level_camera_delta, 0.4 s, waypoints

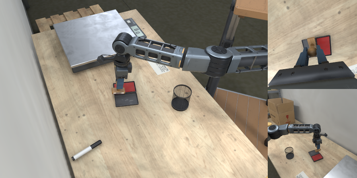R -69 850 799, -11 99 -3, -14 1 99, 30. Camera 954, 0 74 67, 100 0 0

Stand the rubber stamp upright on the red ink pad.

R518509550504501479495
